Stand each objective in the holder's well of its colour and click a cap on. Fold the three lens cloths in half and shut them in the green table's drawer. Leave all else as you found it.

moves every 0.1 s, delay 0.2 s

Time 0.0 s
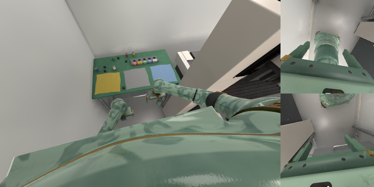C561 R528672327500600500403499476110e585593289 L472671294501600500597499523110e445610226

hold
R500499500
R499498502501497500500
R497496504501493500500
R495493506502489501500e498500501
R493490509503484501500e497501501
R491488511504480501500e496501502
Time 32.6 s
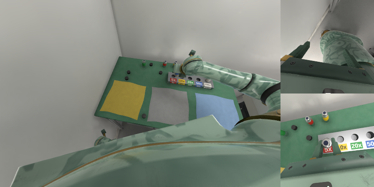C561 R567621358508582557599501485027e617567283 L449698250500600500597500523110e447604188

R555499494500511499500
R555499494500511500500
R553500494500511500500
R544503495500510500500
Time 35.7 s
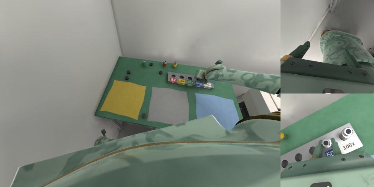C561 R607633353524582552591500458027e629552273 L449698250500600500597500523110e447604188

hold
hold
hold
R500500500500500500521
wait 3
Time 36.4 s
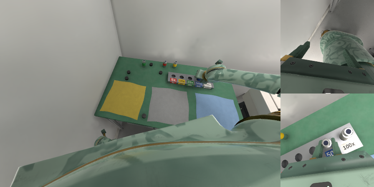C561 R607633353524582552591500458032e629551273 L449698250500600500597500523110e447604188

R500496500
R500491500
R500482500
R499471500
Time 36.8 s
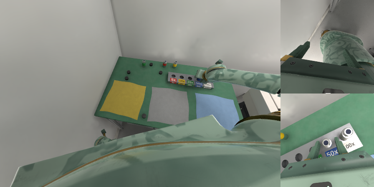C561 R607632353524582552591500458048e629551273 L449698250500600500597500523110e447604188

R495465501500499500500
R488466504500497500500
R477476509499495500500
R464489515499492500500
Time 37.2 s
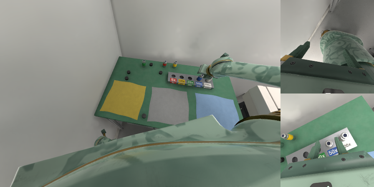C561 R606621354524582553591500459048e631544272 L449698250500600500597500523110e447604188

R455498518500490500500
R451501519500490500500
R451501519500490500500
R451501519500489500500
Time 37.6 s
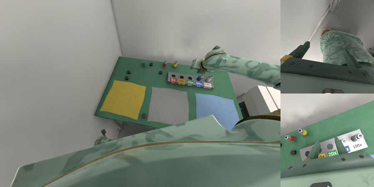C561 R590616360517582554595500470048e628551276 L449698250500600500597500523110e447604188

R451501519501489500500
R451501519501489500500
R451501518500489500500
R451501518500489501500
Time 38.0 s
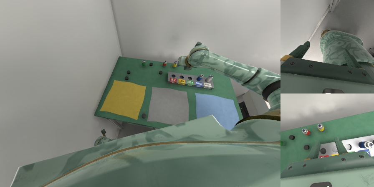C561 R570617368509582556599499485048e618564285 L449698250500600500597500523110e447604188

R451501518500490501500
R451501518500490500500
R451501518501489500500
R451501518501489500500
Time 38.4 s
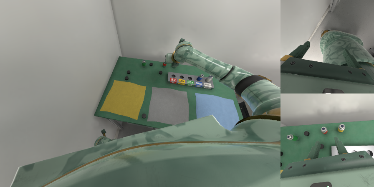C561 R549617376500582557600500500048e604572295 L449698250500600500597500523110e447604188

R452501518500490501500
R452501518500490501500
R452501518500489501500
R452501518501489500500
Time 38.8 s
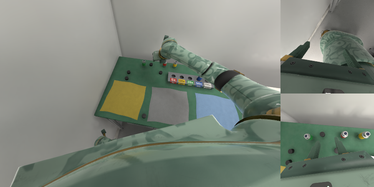C561 R529618384491582556599500516048e589575303 L449698250500600500597500523110e447604188

R457503516501490500500
R466508512500493500500
R479511507500495501500
R491511503
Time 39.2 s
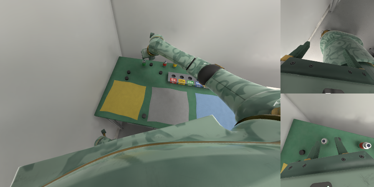C561 R510619392483582554595499530048e573574310 L449698250500600500597500523110e447604188

R499509501
R501505500
hold
hold
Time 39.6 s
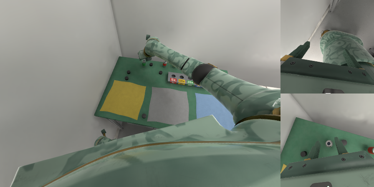C561 R506623393481582554594500533048e567574311 L449698250500600500597500523110e447604188

hold
R501503500
R501507500
R500513500
R500518500
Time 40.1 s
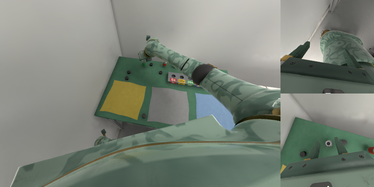C561 R507624393481582554594500533048e567574311 L449698250500600500597500523110e447604188

R500521500501501500500
R501520500
R501515499
R501509499
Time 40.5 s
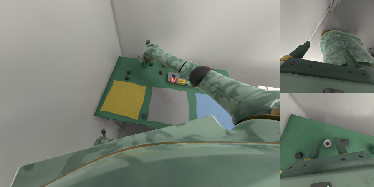C561 R506632393482582554595500532048e565576310 L449698250500600500597500523110e447604188

R500504500
R500501500
hold
hold
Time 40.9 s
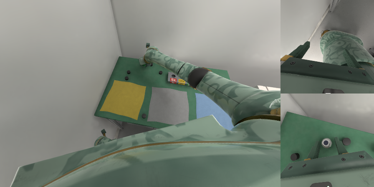C561 R507636393482582555595500532048e563577309 L449698250500600500597500523110e447604188

R500499500500500500492
hold
R500499500500500500492
hold
R500500499500500500492
